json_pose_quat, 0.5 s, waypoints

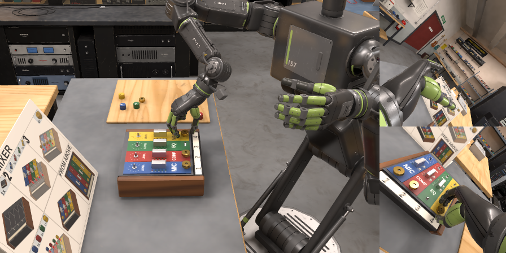R 449 -133 90, -1 1 -100, 94 -34 -1, 32, tips 15 24 124, 24 71 126, 6 70 126, -10 41 65, -22 39 59. L 469 256 419, 63 -77 9, -76 -64 -13, 96, tips 15 12 123, 21 -106 124, 4 -106 125, -13 -107 122, -28 -104 102. Base. Camera 1007 710 782, -47 -69 -55, -83 56 2
{"right": {"position": [0.449, -0.133, 0.090], "rotation": [0.005, -0.819, -0.574, 0.002], "gripper": 0.032, "thumb": [0.015, 0.024, 0.124], "index": [0.024, 0.071, 0.126], "middle": [0.006, 0.070, 0.126], "ring": [-0.010, 0.041, 0.065], "little": [-0.022, 0.039, 0.059]}, "left": {"position": [0.469, 0.256, 0.419], "rotation": [0.272, 0.588, -0.329, 0.687], "gripper": 0.096, "thumb": [0.015, 0.012, 0.123], "index": [0.021, -0.106, 0.124], "middle": [0.004, -0.106, 0.125], "ring": [-0.013, -0.107, 0.122], "little": [-0.028, -0.104, 0.102]}, "base": [0.000, 0.000, 0.000]}

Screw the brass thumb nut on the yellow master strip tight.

{"right": {"position": [0.447, -0.133, 0.091], "rotation": [0.010, -0.453, -0.891, 0.002], "ring": [-0.010, 0.040, 0.066]}, "left": {"position": [0.469, 0.255, 0.419]}}
